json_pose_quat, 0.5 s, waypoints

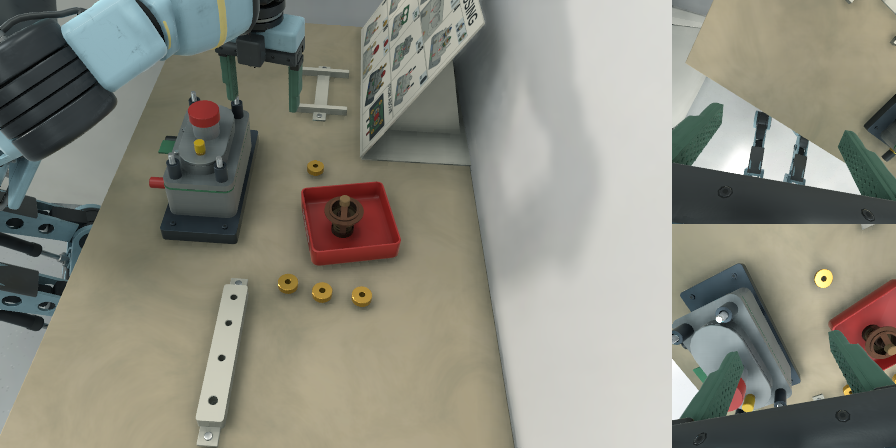R 489 -272 163, 0 0 -100, 84 -55 0, 82. L 471 82 233, 0 0 -100, 0 -100 0, 110. Base. Camera 336 -944 661, 26 61 -75, 94 -33 5
{"right": {"position": [0.489, -0.272, 0.163], "rotation": [0.001, -0.880, -0.475, -0.003], "gripper": 0.082}, "left": {"position": [0.471, 0.082, 0.233], "rotation": [0.000, 1.000, 0.000, 0.001], "gripper": 0.110}, "base": [0.000, 0.000, 0.000]}

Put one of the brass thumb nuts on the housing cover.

{"right": {"position": [0.567, -0.280, 0.069], "rotation": [-0.002, -0.940, -0.341, -0.005]}, "left": {"position": [0.471, 0.082, 0.234]}}
